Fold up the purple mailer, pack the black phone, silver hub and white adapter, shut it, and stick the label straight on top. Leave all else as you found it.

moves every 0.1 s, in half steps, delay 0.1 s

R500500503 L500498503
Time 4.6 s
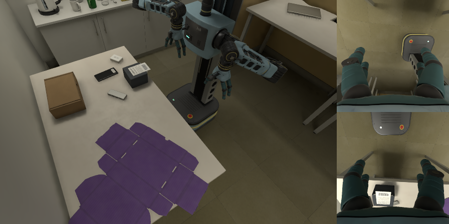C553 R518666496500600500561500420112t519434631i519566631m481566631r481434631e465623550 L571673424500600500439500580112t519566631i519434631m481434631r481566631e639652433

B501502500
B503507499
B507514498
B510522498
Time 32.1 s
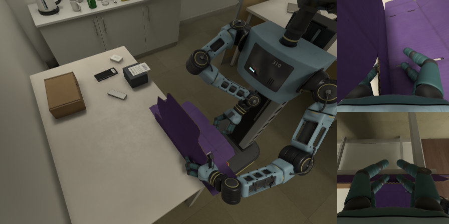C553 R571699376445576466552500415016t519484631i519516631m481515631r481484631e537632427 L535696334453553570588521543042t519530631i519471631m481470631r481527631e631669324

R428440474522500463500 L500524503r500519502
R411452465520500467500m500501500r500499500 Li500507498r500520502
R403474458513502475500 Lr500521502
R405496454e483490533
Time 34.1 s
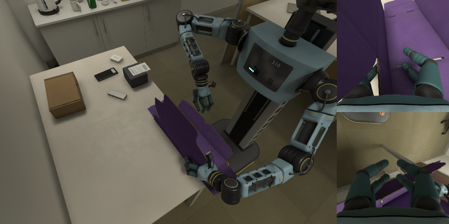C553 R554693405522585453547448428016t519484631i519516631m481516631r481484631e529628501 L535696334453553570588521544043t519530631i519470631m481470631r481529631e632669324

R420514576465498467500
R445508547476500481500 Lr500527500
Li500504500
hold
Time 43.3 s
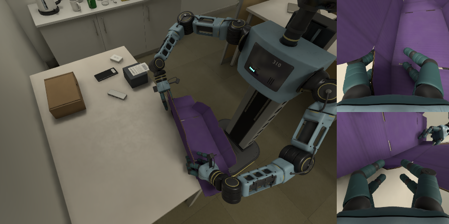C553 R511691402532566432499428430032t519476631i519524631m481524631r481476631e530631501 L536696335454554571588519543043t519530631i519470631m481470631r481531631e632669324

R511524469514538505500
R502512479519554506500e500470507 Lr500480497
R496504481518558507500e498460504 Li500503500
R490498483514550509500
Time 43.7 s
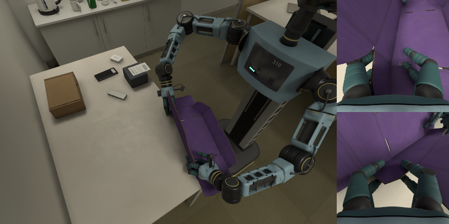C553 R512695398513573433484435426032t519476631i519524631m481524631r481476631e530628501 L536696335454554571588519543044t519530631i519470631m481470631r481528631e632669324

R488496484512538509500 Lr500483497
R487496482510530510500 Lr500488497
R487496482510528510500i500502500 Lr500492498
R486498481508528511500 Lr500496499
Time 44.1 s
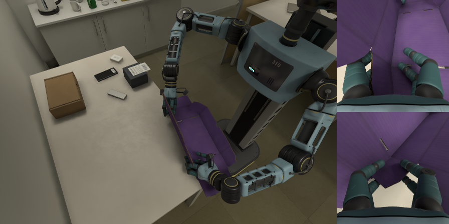C553 R510694396496577436473438427031t519476631i519523631m481524631r481475631e529624500 L536697335453553571588520543045t519530631i519468631m481470631r481519629e632669324

R484498479508528511500r500501500 Lr500499500
R485498476510528510500i500503501 Li500506499m500499500r500501501
R485498476509526508500i500503501 Li500507499r500504502
R486500475509528508500 Lr500507503
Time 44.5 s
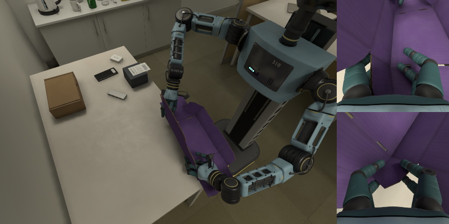C553 R507694394484579441466439428031t519476631i519523630m481524631r481475631e527623497 L535697334453553570588520543046t519530631i519468631m481470631r481517628e632669324

R489502476506530508500i500503501 Li500508499r500510503
R495502476508532507500i500504501 Lr500512503
R500502480508530504500 Lr500515504
Rm500501500e490496470 Li500508499m500500499r500517504
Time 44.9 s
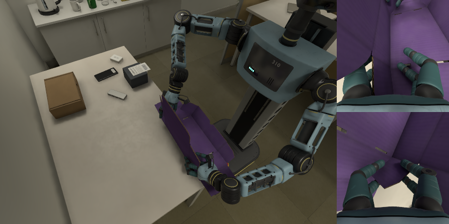C553 R505694391473580447457440432032t519476631i519524631m481523631r481476631e526624492 L535697334453553570588521543045t519530631i519469631m481470631r481518628e632669324

R503502490506512501500 Lr500520504
Lr500522504
Ri500504502m500502501 Lm500500501r500524504
R502502496 Lm500500501r500526504
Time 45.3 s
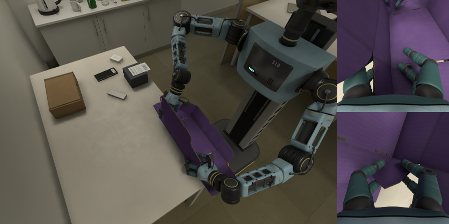C553 R505693390469581450452441435032t519476631i519524631m481524631r481476631e524623489 L535697334452553570588521543043t519530631i519470631m481470631r481519629e632669324

Lr500528503
R505502496506498501500t500501500i500500501m500498500r500502500 Lr500530503
R520502500511496494500t500506499i500492498m500490497r500509498 L505522504r500533503
R536502505516494488500t500512497i500482494m500481494r500517495 Lr500534503
R549502508519492486500t500520492i500469486m500470486r500530487 L506524505r500536502
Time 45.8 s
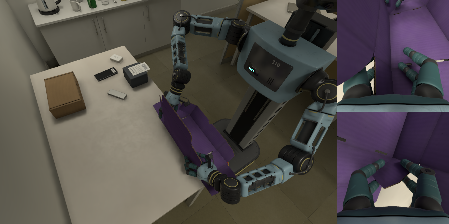C553 R507694390471582452452444433025t519479631i519520631m481519630r481480630e524623488 L535696334452553570587522543042t519530631i519471631m481470631r481520629e632669324

R553502510521490484500t500519492i500472486m500473487r500528487 Li500505499r500538502
R552502506521484484500t500513495i500481491m500482491 Lr500540501
R549502495519478486500t500491504i500512506m500510505r500491505 Li500504499r500542500
R549502478508470491500t500491505i500515507m500514506r500488506 Lr500543500
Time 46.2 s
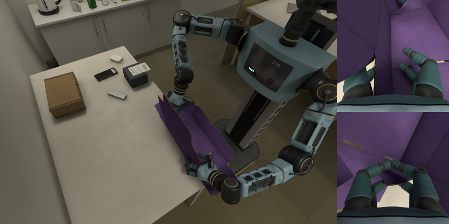C553 R514694392479588458452454426000t519492626i519502624m481505626r481494626e524621487 L535696334452553570588522543041t519530631i519472631m481470631r481521629e632669324

R547500459499468498500m500516506r500489505 Lr500544499
R537500442490472503500i500508503m500512504r500493502 Li500502499r500545499
R524500432485480504500m500508502r500498500e493504458 Li500501499r500545498
R510502427490486503500 Lr500546498
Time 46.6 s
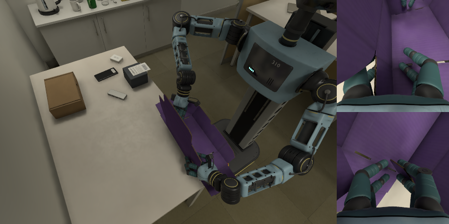C553 R521694386488589456464455418025t519483631i519524633m481513630r481483631e523622482 L535696334452553570588522543040t519530631i519473630m481470631r481523629e632669324

R500506427494490502500t500501500i500488497m500512503 Li500499500r500545497
R496506445i500482496m500516504
Ri500494498m500509502 Lr500543497
Ri500499500
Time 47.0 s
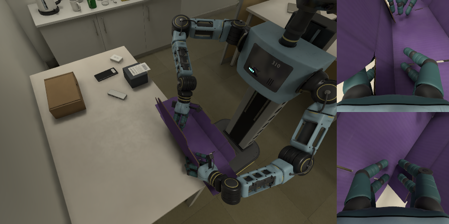C553 R521695376489587453468452418016t519484631i519515631m481521632r481484631e522622474 L535696334453553570588521543042t519530631i519471630m481470631r481527629e632669324

Rm500504501
Rm500503500 Li500500501
Rm500502500
Rm500501500
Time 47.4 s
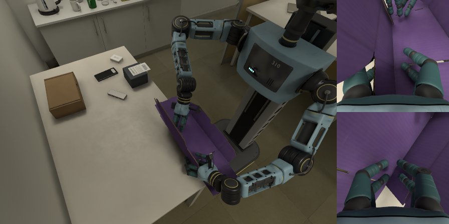C553 R521695376490587453468452418016t519484631i519516631m481520632r481484631e522622474 L535696334453553570588521543043t519530631i519470631m481470631r481527629e632669324

Lt500499500i500502500m500502500r500536499
R508494517502500496500m500500501 Lt500497499i500505499m500505499r500508502
R521486544506502491500m500499500 Lt500493499i500511498m500511498r500496501
R517484572511508492500 Lt500488497i500520495m500519495r500485498
R501492587518516497500t500499500i500502500m500499499r500499500 Lt500483495i500530490m500526490r500477493
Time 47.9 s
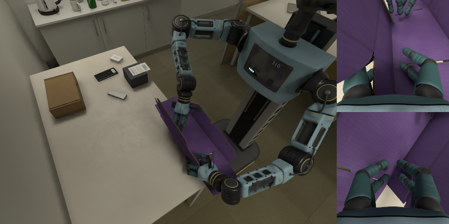C553 R523693379491588454467454418016t519484631i519516631m481519632r481484631e522621479 L536696334453553571588521543037t519525630i519472631m481477630r481522628e632670324

R474488592515520506500t500495500i500505500m500504499r500495500 Lt500492497i500520493m500513495r500486497
R456472594507518512500t500498500i500502500m500502499r500498500e523482590 Lt500508503i500496502m500489504r500509505
R451460597494518499500t500488500i500512500m500511499r500488500e538488617 Li500492503m500485505r500512506
R452460599479522473500t500489500i500511500r500489500e554500627 Li500492502m500484504r500514506
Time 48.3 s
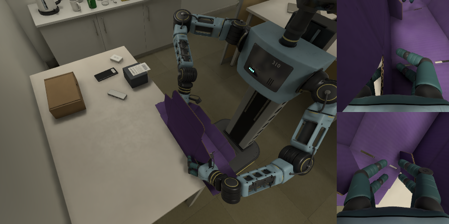C553 R519690394485590460460457419022t519481631i519519631m481521631r481481631e526619492 L536697334453553570588521543025t519519629i519478630m481483629r481516627e632670324

R463470603469528443500m500508500 Lt500503501i500497501m500494501r500515506
R477478605461532422500 Lm500500499r500517506
R489484608456536413500i500502500 Li500502499m500502499r500519506
R499490611455540411500 Li500504499m500502500r500520506
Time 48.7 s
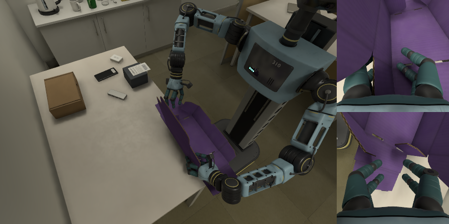C553 R515685409500586449441459431043t519470631i519529631m481530631r481470631e534621508 L536697334453553570588521543038t519525631i519470632m481473631r481517628e632670324

R510508613460544420500 Li500505499r500522506
R521528617468550431500 Li500506499r500523506
R535552619477552443500 Li500506499r500525506
R545568619481552449500 Li500507499r500526506
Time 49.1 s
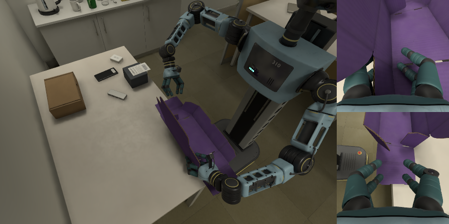C553 R517685426521567429413479455044t519470631i519530631m481530631r481470631e548625524 L536697334453553570588521543037t519525631i519471632m481475631r481517629e632669324

R541562594488542461500e584504544 Li500507498r500528505
R526542558 Li500508498r500529505
Li500508498r500530504
Li500509498r500531504
